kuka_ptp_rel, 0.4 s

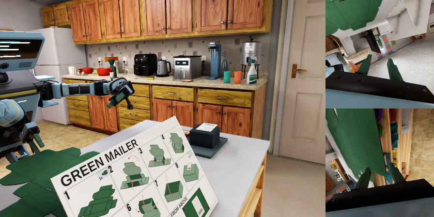R joints 132 -4 -110 134 -129 100 46, 361 22 24, 69 5 -72, -72 -7 -69, 52. L joints 120 52 -81 74 -21 46 -109, 690 230 242, 42 -89 -14, 77 27 58, 45. Torso joints 315. Base. Camera 1443 -475 469, -55 80 -25, 83 56 -3

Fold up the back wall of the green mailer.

R: PTP_REL {A1 1.73, A2 0.33, A3 -3.05, A4 -1.77, A5 -2.91, A6 -2.26, A7 -0.13}
R: GRIP(38.4)
L: PTP_REL {A1 0.48, A2 0.16, A3 -0.04, A4 0.27, A5 -0.13, A6 -0.05, A7 0.39}
SET_torso({t1 -2.8})
